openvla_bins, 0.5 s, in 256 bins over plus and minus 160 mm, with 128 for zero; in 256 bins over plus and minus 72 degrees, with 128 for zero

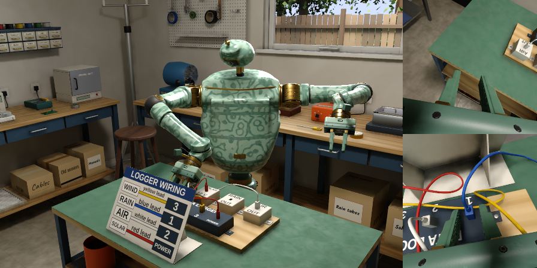R -99 224 1429, -47 81 -35, -76 -17 62, 32. L 505 54 1434, -24 88 -40, -93 -9 36, 32. Base. Camera 1603, -3 -95 -30

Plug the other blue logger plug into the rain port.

140 94 138 132 127 128 74 128 128 128 128 128 128 74 128 128 128
